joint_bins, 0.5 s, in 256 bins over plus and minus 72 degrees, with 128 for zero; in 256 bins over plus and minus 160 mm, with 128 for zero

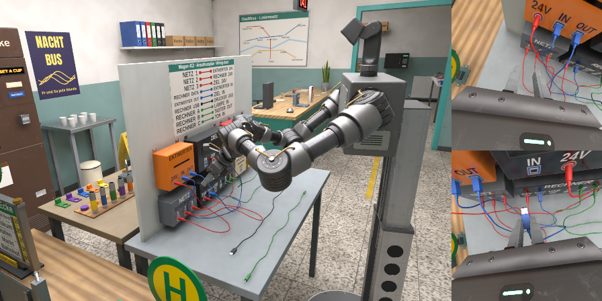R joints 45 -12 -41 78 8 -102 40, 640 29 1113, 44 -5 -90, -11 -99 1, 15. L joints 59 35 -53 97 -77 -48 121, 652 245 1113, 61 -7 -79, -11 -99 1, 27. Torso joints 935. Base. Camera 273 1319 1622, 25 -91 -32, -97 -26 -3

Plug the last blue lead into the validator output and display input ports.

128 128 127 128 128 128 128 0 128 128 128 128 128 128 128 62 128 128 128 128
